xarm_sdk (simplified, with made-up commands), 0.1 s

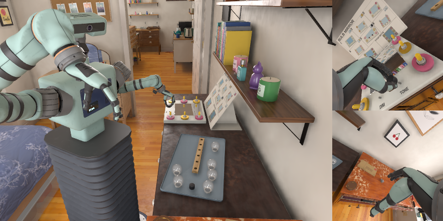R 451 -330 494, 0 0 -100, 100 0 0, 81, tips 13 -10 103, 18 89 104, 3 90 105. L 141 573 82, 1 -1 -100, -85 -53 0, 17, tips 13 -22 105, 18 -51 106, 3 -51 105. Base. Camera 810 -661 713, -44 79 -43, 88 48 -2
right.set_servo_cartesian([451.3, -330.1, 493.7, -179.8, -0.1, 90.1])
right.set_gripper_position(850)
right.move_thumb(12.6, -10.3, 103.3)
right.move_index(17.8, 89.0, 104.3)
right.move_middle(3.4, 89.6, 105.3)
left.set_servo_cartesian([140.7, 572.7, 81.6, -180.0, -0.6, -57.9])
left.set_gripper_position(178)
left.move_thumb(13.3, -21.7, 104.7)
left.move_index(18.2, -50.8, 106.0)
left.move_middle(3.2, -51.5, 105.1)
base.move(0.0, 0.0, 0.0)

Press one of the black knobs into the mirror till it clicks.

right.set_servo_cartesian([452.0, -330.2, 493.5, -179.8, -0.1, 90.1])
left.set_servo_cartesian([139.7, 574.4, 78.6, -180.0, -0.2, -57.8])
left.set_gripper_position(24)
left.move_thumb(14.4, -33.7, 101.7)
left.move_index(17.4, -41.8, 103.0)
left.move_middle(3.4, -48.5, 103.9)
base.move(0.1, 0.0, 0.0)
